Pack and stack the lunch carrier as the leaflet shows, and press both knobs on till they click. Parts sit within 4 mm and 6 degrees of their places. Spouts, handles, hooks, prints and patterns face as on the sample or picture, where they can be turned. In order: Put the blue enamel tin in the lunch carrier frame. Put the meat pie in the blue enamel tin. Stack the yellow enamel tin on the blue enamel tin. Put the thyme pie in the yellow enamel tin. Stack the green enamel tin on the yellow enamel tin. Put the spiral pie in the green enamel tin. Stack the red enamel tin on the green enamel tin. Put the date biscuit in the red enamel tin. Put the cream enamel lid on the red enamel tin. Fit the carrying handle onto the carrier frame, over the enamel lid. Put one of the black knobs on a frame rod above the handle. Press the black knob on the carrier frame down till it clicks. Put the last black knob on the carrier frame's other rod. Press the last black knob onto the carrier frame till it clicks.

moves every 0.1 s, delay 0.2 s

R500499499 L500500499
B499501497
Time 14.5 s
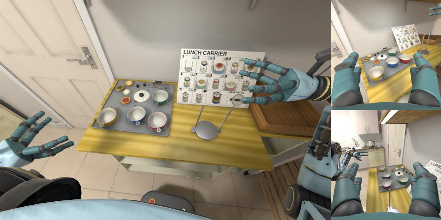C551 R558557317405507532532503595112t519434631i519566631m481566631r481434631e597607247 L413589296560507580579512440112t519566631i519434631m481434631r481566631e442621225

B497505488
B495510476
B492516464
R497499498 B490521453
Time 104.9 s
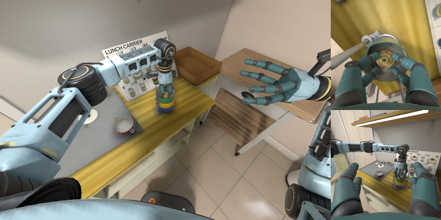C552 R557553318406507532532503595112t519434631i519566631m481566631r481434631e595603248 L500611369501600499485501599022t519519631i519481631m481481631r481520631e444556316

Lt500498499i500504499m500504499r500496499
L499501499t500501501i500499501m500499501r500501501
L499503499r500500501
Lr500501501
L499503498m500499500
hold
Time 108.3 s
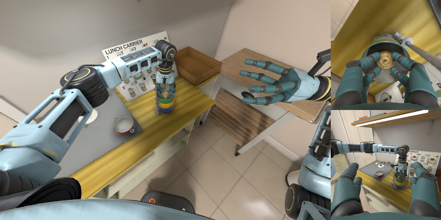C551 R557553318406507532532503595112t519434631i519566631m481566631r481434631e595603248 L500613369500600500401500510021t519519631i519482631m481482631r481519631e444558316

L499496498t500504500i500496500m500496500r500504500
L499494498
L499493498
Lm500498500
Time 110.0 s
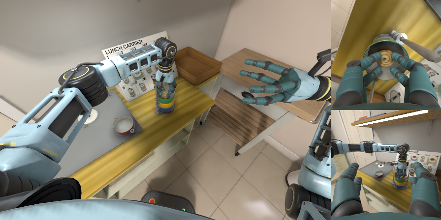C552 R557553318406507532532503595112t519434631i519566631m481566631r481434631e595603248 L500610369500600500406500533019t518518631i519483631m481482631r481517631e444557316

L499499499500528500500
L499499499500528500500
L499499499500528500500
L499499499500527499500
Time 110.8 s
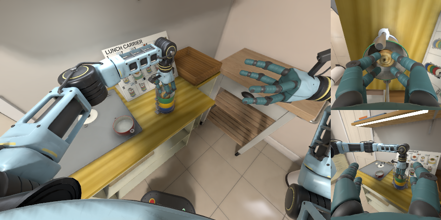C552 R557553318406507532532503595112t519434631i519566631m481566631r481434631e595603248 L500610369500600500439500579021t519519631i519482631m481482631r481518631e444556316

L499499498500528500500
L499499499500528500500
L499499499501528500500
L499499499501527500500
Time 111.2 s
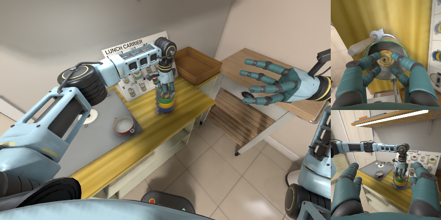C552 R557553318406507532532503595112t519434631i519566631m481566631r481434631e595603248 L500610369500600500464500593021t519519631i519482631m481482631r481518631e444556316

L499499499500527500500
L499499499500523500500
L499499499500519500500
hold
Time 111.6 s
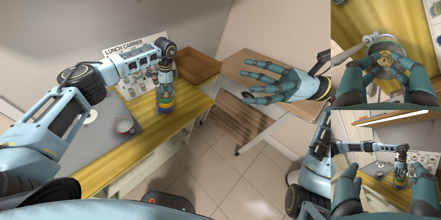C552 R557553318406507532532503595112t519434631i519566631m481566631r481434631e595603248 L500610369500600500492500600021t519519631i519482631m481482631r481518631e444556316

L499500499
L499504499
L499508499
L499509498
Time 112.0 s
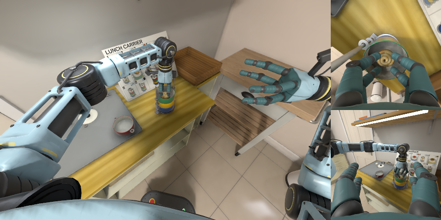C552 R557553318406507532532503595112t519434631i519566631m481566631r481434631e595603248 L500610369500600500509500600021t519519631i519482631m481482631r481518631e444555316

hold
hold
L499501499
L499500499500498500500
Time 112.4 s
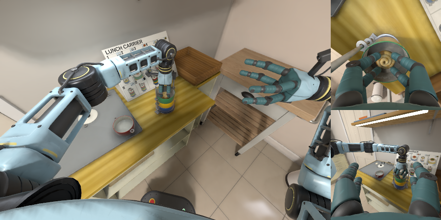C552 R557553318406507532532503595112t519434631i519566631m481566631r481434631e595603248 L500612369500600500509500600021t519519631i519482631m481482631r481518631e444557316

L499500499500495500500
L499500499500490500500
L499500499500485500500
L499499499500481500500
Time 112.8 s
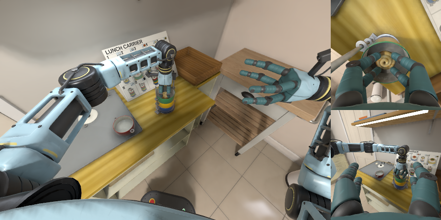C551 R557553318406507532532503595112t519434631i519566631m481566631r481434631e595603248 L500613369500600500508500600021t519519631i519482631m481482631r481518631e444557316

L499499499500478500500
L499499499500477500500
L499500498500477500500
L499500498500477500500
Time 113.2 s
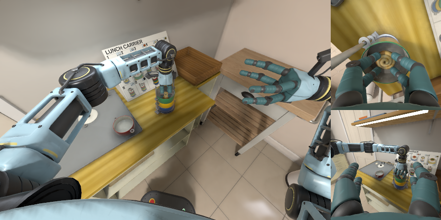C551 R557553318406507532532503595112t519434631i519566631m481566631r481434631e595603248 L500613369500600500490500600021t519519631i519482631m481482631r481518631e444557316

L499499498500476500500
L499499499500476500500
L499499499500476500500
L499499499500476500500
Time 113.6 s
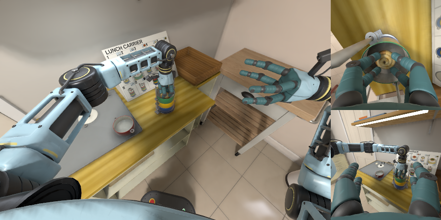C552 R557553318406507532532503595112t519434631i519566631m481566631r481434631e595603248 L500613369500600500466500594021t519519631i519482631m481482631r481518631e444557316

L499499499501476500500
L499499499501476500500
L499500499500476499500
L499500499500477499500
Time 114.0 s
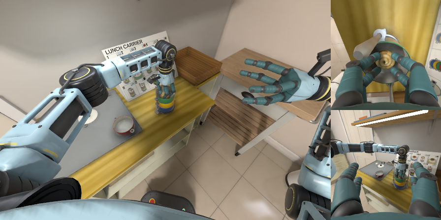C552 R557553318406507532532503595112t519434631i519566631m481566631r481434631e595603248 L500613369500600500444500583021t519519631i519482631m481482631r481518631e444557316

L499500499500477500500
L499499499500477500500
L499499498500476500500
L499499499500476500500
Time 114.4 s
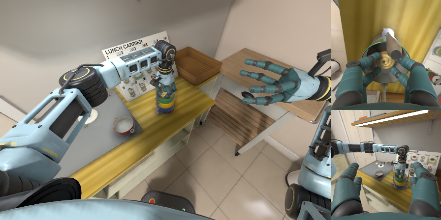C551 R557553318406507532532503595112t519434631i519566631m481566631r481434631e595603248 L500613369500600500425500566021t519519631i519482631m481482631r481518631e444557316

L499500499500476500500
L499500499500476500500
L499500499500476500500
L499500498500476500500
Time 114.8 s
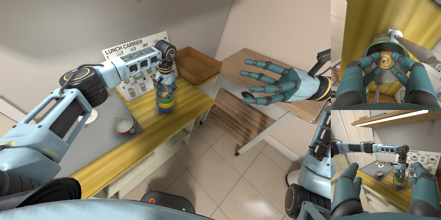C552 R557553318406507532532503595112t519434631i519566631m481566631r481434631e595603248 L500613369500600500411500546021t519519631i519482631m481482631r481518631e444557316

L499500499500477500500
L499499499500477500500
L499499499500479500500
L499499498500482500500
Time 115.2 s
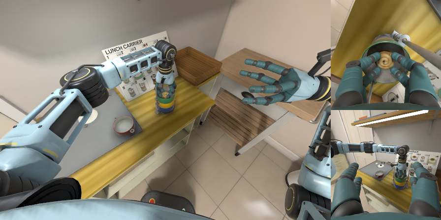C551 R557553318406507532532503595112t519434631i519566631m481566631r481434631e595603249 L500613369500600500403500522021t519519631i519482631m481482631r481518631e444558316

L499500498500487500500
hold
L499499499
L499498499
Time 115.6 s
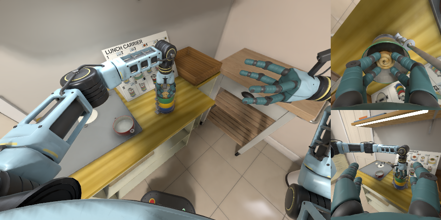C552 R557553318406507532532503595112t519434631i519566631m481566631r481434631e595603248 L500613369500600500400500502021t519519631i519482631m481482631r481518631e444558316

L499496499t500504500i500495500m500496500r500505500
L499494499
L499493499
hold
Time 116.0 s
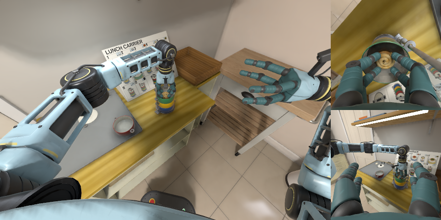C551 R557553318406507532532503595112t519434631i519566631m481566631r481434631e595603248 L500612369500600500400500499022t519519631i519481631m481481631r481519631e444558316

hold
hold
hold
L499499498501503500500t500496500i500505500m500504500r500496500
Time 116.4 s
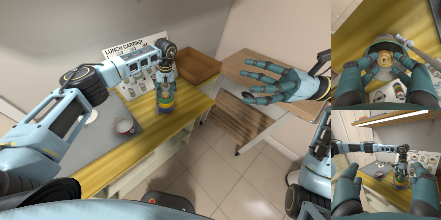C551 R557553318406507532532503595112t519434631i519566631m481566631r481434631e595603248 L500611369500600500400500499029t519522631i519477631m481478631r481523631e444557316

L499499498501507500500t500497499i500504499m500504499r500496499
L499499498500514500500t500497500i500504500m500503500r500496500
L499498499500519500500i500503499m500503499r500497499
L500498499500523500500t500497499i500505499m500504499r500496499
L500499499500525500500t500499500i500501500m500501500r500499500
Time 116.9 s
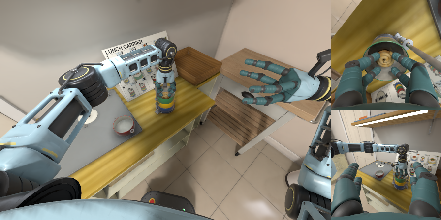C552 R557553318406507532532503595112t519434631i519566631m481566631r481434631e595603248 L500611369500600500400500505023t519519630i519481630m481481630r481520630e444557316

L499499498500525500500t500497499i500504499m500504499r500496499
L499499498500525500500t500500501i500500501m500500501r500500501
L499499498500525500500t500498499i500504499m500503499r500497499
L499499498500525500500t500502501i500497501m500497501r500502501
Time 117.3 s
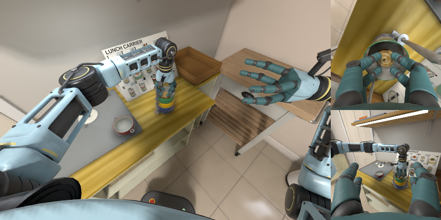C552 R557553318406507532532503595112t519434631i519566631m481566631r481434631e595603248 L500610369500600500404500529017t519517630i519484630m481483630r481517630e444557316

L499499498500522500500
L499499499500517500500
L499499499500511500500m500499501
hold
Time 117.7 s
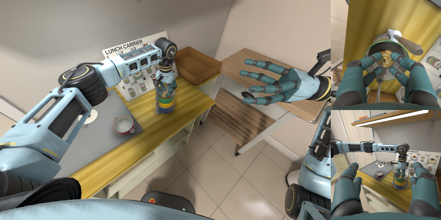C552 R557553318406507532532503595112t519434631i519566631m481566631r481434631e595603248 L500610369500600500415500553018t519518631i519484630m481483630r481517630e444556316

L500503499
L499507498
L499508498
hold
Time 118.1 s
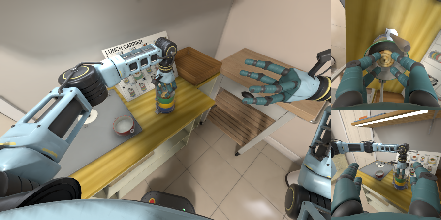C552 R557553318406507532532503595112t519434631i519566631m481566631r481434631e595603248 L500610369500600500420500561020t519518631i519482631m481482631r481517631e444556316

L499502499
hold
L499500499500498499500
L499500499500495499500
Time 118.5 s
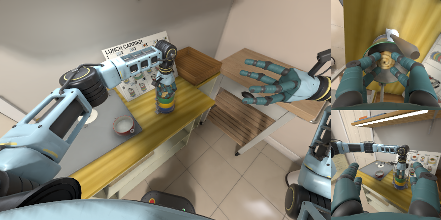C552 R557553318406507532532503595112t519434631i519566631m481566631r481434631e595603248 L500612369500600500421500561020t519518631i519482631m481482631r481518631e444557316

L499500499500490500500
L499499499500485500500
L499499499500480500500
L499499499500478500500
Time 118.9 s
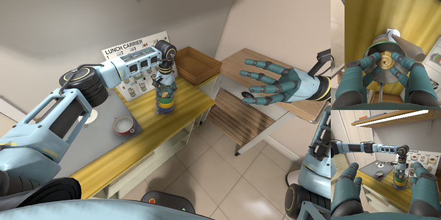C552 R557553318406507532532503595112t519434631i519566631m481566631r481434631e595603248 L500613369500600500417500556020t519518631i519482631m481482631r481518631e444557316

L498499499500476500500
L498500499500476500500
L498500499501477500500
L498500499501478500500
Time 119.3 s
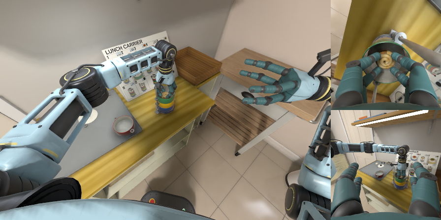C552 R557553318406507532532503595112t519434631i519566631m481566631r481434631e595603248 L500612369500600500407500536020t519518631i519482631m481482631r481518631e444557316

L499499499500482500500
L499499499500487500500
L499499499500492500500
hold
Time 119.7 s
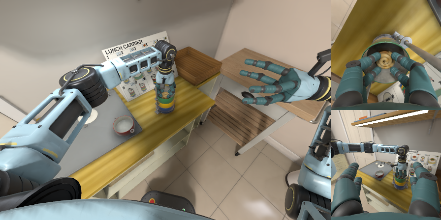C552 R557553318406507532532503595112t519434631i519566631m481566631r481434631e595603248 L500613369500600500401500514020t519518631i519482631m481482631r481518631e444558316

L499498499
L499496499t500504500i500495500m500495500r500505500
L499494498
L499493498m500496500
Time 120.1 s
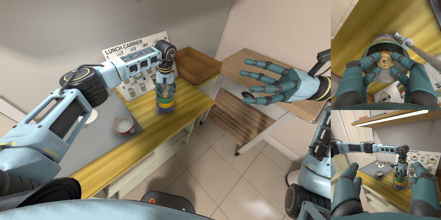C552 R557553318406507532532503595112t519434631i519566631m481566631r481434631e595603248 L500612369500600500400500509021t519519631i519482631m481482631r481518631e444558316

hold
L499496499
hold
hold
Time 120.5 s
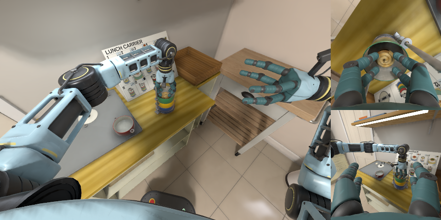C552 R557553318406507532532503595112t519434631i519566631m481566631r481434631e595603248 L500611369500600500400500509029t519522631i519477631m481477631r481522631e444557316

hold
L499500499500503500500t500496500i500504500m500505500r500496500
L499500499500506500500t500497499i500504499m500505499r500496499
L499500498500512500500t500497500i500504500m500504500r500496500
L499500498500516500500t500497499i500504499m500504499r500496499
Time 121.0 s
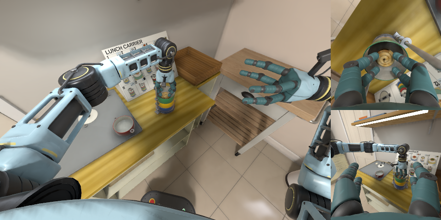C552 R557553318406507532532503595112t519434631i519566631m481566631r481434631e595603248 L500610369500600500401500511026t519520631i519479631m481479631r481521631e444557316

L499500498500520500500t500499500i500501500m500501500r500499500
L500501498500522500500t500497499i500503499m500505498r500497499
L500501498500522500500t500501501i500498501m500499501r500502501
L500501498500522500500t500498499i500503499m500504499r500497499
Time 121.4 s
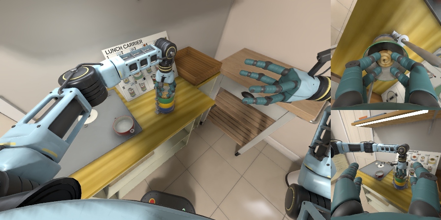C552 R557553318406507532532503595112t519434631i519566631m481566631r481434631e595603248 L500611369500600500404500527020t519518630i519482630m481483631r481518630e444557316

L499500498500519500500t500501501i500499501m500498501r500501501
L499500499500515500500
Lm500497501
L499500499
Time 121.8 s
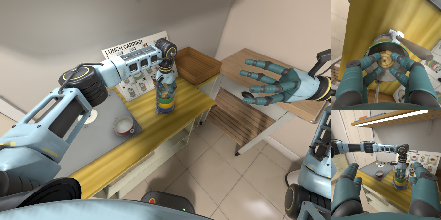C552 R557553318406507532532503595112t519434631i519566631m481566631r481434631e595603248 L500611369500600500412500547019t519517631i519483630m481484631r481517630e444557316

L499502499
L499504498
L499505498
L499504499
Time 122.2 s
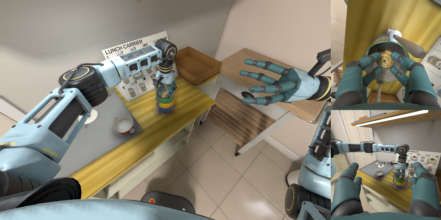C552 R557553318406507532532503595112t519434631i519566631m481566631r481434631e595603248 L500611369500600500415500552021t519518631i519482631m481482631r481518631e444557316

hold
L499501499
hold
hold
hold
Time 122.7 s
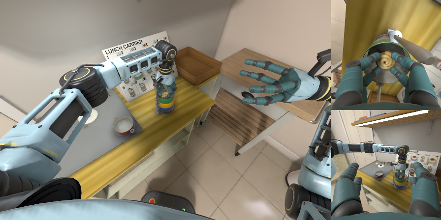C551 R557553318406507532532503595112t519434631i519566631m481566631r481434631e595603248 L500613369500600500415500552021t519518631i519482631m481482631r481518631e444557316

L499501499
L499501499500498500500
L499501499500495500500t499500499
L499500499500490500500
L499500499500485500500m500500499
L499500500500481500500r500501500
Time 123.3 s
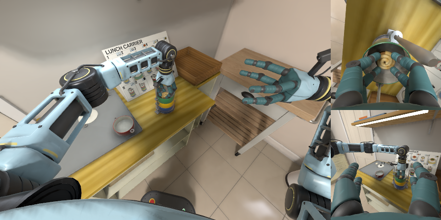C551 R557553318406507532532503595112t519434631i519566631m481566631r481434631e595603249 L500613369500600500414500551021t519518631i519482631m481481631r481518631e444558316

L499500500500479500500
L498500500500478500500
L498500499500479500500t500499500i500504499m500503499r500497499
L498500499500483499500t501497499i500506498m500505499r500494498
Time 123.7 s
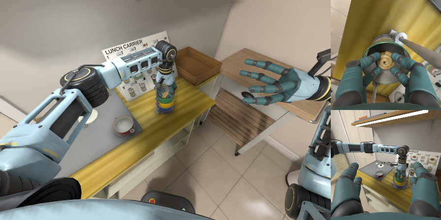C551 R557553318406507532532503595112t519434631i519566631m481566631r481434631e595603249 L500613369499600500406499535021t518518630i519482631m481481631r481518631e444558316

L499500499500487499500t501498500m500504499r500495499
hold
L499501499500496500500m500504499
hold
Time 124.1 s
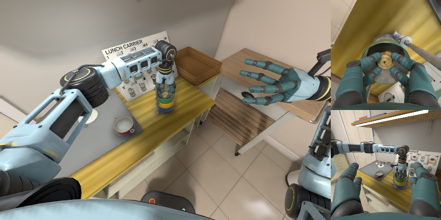C551 R557553318406507532532503595112t519434631i519566631m481566631r481434631e595603249 L500613369500600500402500518019t519518630i519483631m481483630r481517630e444558316

Li500502500m500502500r500497499
Lt499500500i500501500m500501500r500498499
Lm500499500
L499500499500500500500t500501500i500499500r500499500
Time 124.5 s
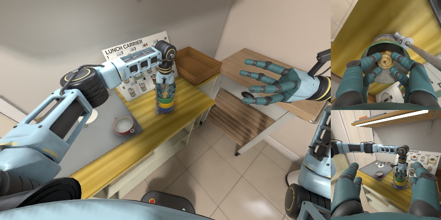C551 R557553319406507532532503595112t519434631i519566631m481566631r481434631e595603249 L500613369500600500401500513017t519518631i519484630m481484630r481517631e444558316

L499500499500496500500r500500501
L499500499500492500500
L499500499500491500500i500498501m500499501r500502500
Li500497501m500499501r500503500
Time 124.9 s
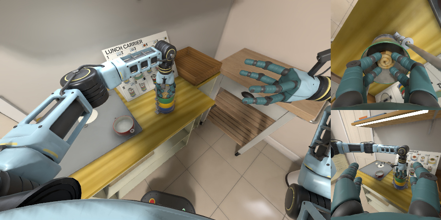C551 R557553319406507532532503595112t519434631i519566631m481566631r481434631e595603249 L500613369500600500401500511019t519518631i519484630m481483630r481516631e444558316

L499498499i500498501
L499496499t500504500i500495500m500495500r500506500
L499493499t500505500m500495500
L499491499r500503500
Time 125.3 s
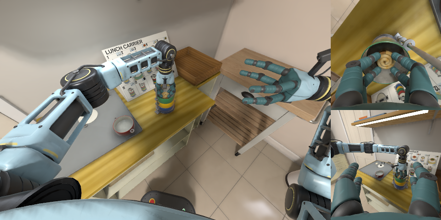C551 R557553318406507532532503595112t519434631i519566631m481566631r481434631e595603249 L500613369500600500400500504021t519519631i519481631m481482631r481519631e444558316

Lt500501500
hold
hold
hold
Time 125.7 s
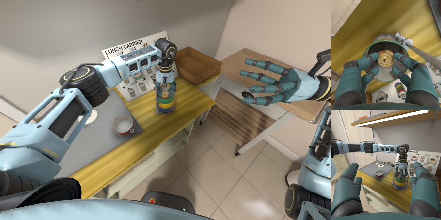C552 R557553318406507532532503595112t519434631i519566631m481566631r481434631e595603248 L500611369500600500400500504030t519523631i519478631m481477631r481522631e444557316

hold
L500500497
L500501497t500496500i500504500m500505500r500496500
L500501497
Lt500499500i500503500m500503500
Lt500497499i500506498m500506498r500494498
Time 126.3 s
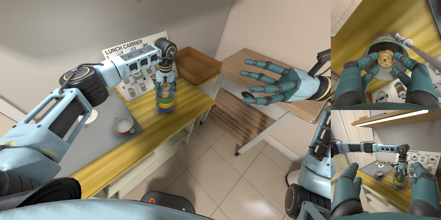C552 R557553318406507532532503595112t519434631i519566631m481566631r481434631e595603248 L500611369500600500400500504028t519522631i519478631m481478631r481522631e444557316

L499500498t500498499i500502499m500503499r500497499
L499502498t500496499i500504499m500505499r500495499
L499505499
L499506499t500502501i500497501m500498501r500502501
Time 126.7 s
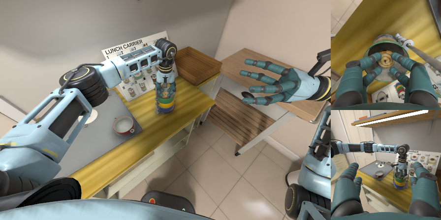C552 R557553318406507532532503595112t519434631i519566631m481566631r481434631e595603248 L500611369500600500400500504019t519518630i519483630m481484630r481516630e444557316

L499505499t500502501i500497501m500496501r500504501
Li500497501m500496501
L499502499500501500500i500499501r500504502
L499501499500504500500r500502501
